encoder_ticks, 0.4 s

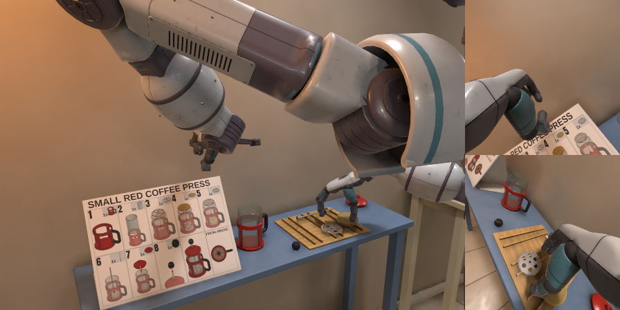R joints 34 33 -40 104 47 -65 -4, 624 -83 70, -2 2 -100, 70 71 0, 87, tips 22 4 153, 30 111 154, 6 111 154. L joints -19 122 -6 137 -4 -59 123, 572 413 346, 50 18 -85, -85 -9 -52, 12, tips 24 -35 133, 26 -81 135, 8 -54 93. Torso joints 566. Base. Camera -525 583 699, 93 -23 -29, -25 -97 -3
2440,2426,1598,3227,2579,1303,2003,87,22,4,153,30,111,154,6,111,154,1834,3438,1984,3605,2006,1377,3451,12,24,-35,133,26,-81,135,8,-54,93,566,0,0,2048

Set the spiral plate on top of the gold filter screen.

2486,2433,1559,3184,2731,1301,1784,88,22,3,153,30,112,154,6,112,154,1834,3437,1984,3605,2006,1377,3451,12,24,-35,133,26,-81,135,8,-54,93,566,0,0,2048
